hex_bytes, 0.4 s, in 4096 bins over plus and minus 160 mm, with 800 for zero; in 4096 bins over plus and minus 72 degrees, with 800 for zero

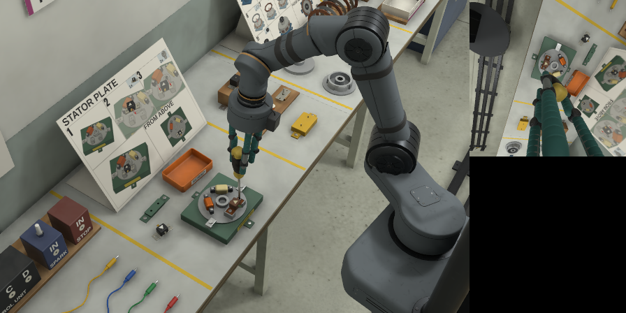R 26 1069 972, -8 100 -4, -85 -9 -52, 37. Base. Camera 1274, 0 73 68, 100 -1 0

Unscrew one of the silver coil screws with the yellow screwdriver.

7F48217CF800800800D46800800800
